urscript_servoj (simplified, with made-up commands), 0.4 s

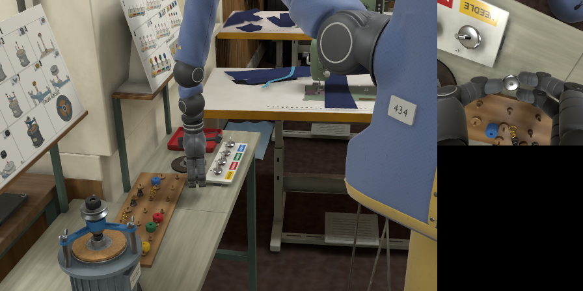R joints 12 119 -86 121 -16 -3 38, 137 -768 33, -1 -1 -100, 58 81 -1, 20, tips 0 -22 158, 15 21 160, -15 21 160. Torso joints 745. Base. Camera 1063 538 936, -55 -71 -44, -78 63 -4
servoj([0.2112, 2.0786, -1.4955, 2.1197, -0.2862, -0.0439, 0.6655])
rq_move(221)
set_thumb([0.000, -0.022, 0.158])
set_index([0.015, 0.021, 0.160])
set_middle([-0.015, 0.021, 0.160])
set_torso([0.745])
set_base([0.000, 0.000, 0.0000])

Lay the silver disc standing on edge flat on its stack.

servoj([0.2623, 2.1748, -1.6649, 2.0920, -0.1886, 0.0595, 0.8979])
rq_move(246)
set_thumb([0.000, -0.019, 0.157])
set_index([0.015, 0.020, 0.159])
set_middle([-0.015, 0.019, 0.159])
set_base([0.000, 0.000, -0.0002])
